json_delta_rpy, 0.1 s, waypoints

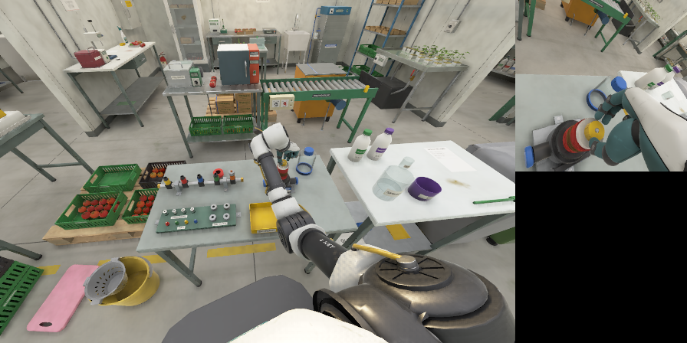R 558 -360 155, 0 0 -100, 48 -88 0, 29, tips 15 26 123, 23 70 124, 6 70 124, -10 40 65, -21 39 59. Base. Head -22 46. Camera 66 -33 685, 64 -26 -72, -38 -93 0

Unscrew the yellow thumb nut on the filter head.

{"arm": {"position": {"x": -0.4, "y": 0.2, "z": -8.4}, "rotation": {"roll": 0.1, "pitch": 0.1, "yaw": -2.0}, "grip": 0.42, "thumb": {"thumb_x": 0.0, "thumb_y": -8.4, "thumb_z": 1.5}, "index": {"index_x": 0.2, "index_y": 3.4, "index_z": 0.5}, "middle": {"middle_x": 0.0, "middle_y": 3.3, "middle_z": 0.8}, "ring": {"ring_x": 0.0, "ring_y": -0.1, "ring_z": 1.0}, "little": {"little_x": -0.1, "little_y": 0.1, "little_z": 0.3}}, "base": {"forward": 0.0, "left": -0.1, "turn_left": 0.0}, "head": {"pan": 0.4, "tilt": 0.1}}
